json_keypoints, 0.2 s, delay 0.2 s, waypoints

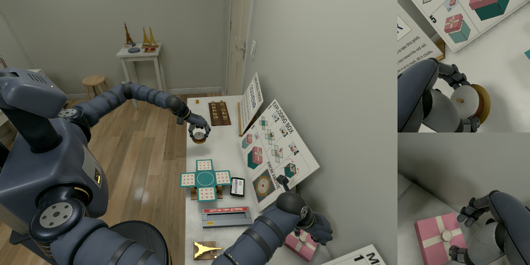R 699 -432 86, 0 0 -100, 92 -39 0, 38, tips 15 20 125, 24 73 126, 6 73 125, -10 40 66, -21 39 60. L 580 142 100, 0 0 -100, -96 28 0, 46, tips 15 -15 124, 24 -75 125, 6 -76 125, -10 -42 58, -22 -41 53. Base. Camera 288 -563 756, 29 71 -64, 91 -41 -4
{"right": {"points": [698.5, -432.2, 206.0, 672.0, -421.2, 85.9, 725.5, -443.6, 86.0], "thumb": [15.3, 20.2, 124.6], "index": [23.6, 73.3, 125.7], "middle": [6.0, 73.2, 125.4], "ring": [-10.1, 40.0, 66.2], "little": [-21.5, 39.1, 59.6]}, "left": {"points": [579.5, 141.2, 220.5, 548.2, 151.0, 100.4, 611.3, 132.3, 100.5], "thumb": [14.9, -14.7, 124.4], "index": [23.9, -74.8, 125.1], "middle": [6.4, -76.1, 125.3], "ring": [-9.7, -41.7, 57.5], "little": [-21.5, -40.9, 52.7]}, "base": [0.0, 0.0, 0.000]}

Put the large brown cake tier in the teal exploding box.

{"right": {"points": [698.6, -432.0, 207.0, 672.2, -421.0, 86.9, 725.6, -443.4, 87.0], "thumb": [15.4, 20.0, 124.6], "index": [23.6, 73.4, 125.7], "middle": [6.0, 72.7, 124.8], "ring": [-10.1, 40.1, 65.8], "little": [-20.6, 39.0, 58.6]}, "left": {"points": [547.9, 46.0, 220.5, 523.5, 53.7, 100.5, 572.5, 38.9, 100.5], "thumb": [15.5, -21.8, 123.7], "index": [23.5, -71.3, 124.9], "middle": [6.4, -72.2, 124.5], "ring": [-9.8, -41.8, 57.2], "little": [-20.8, -39.6, 53.9]}, "base": [-0.1, 0.0, -0.001]}
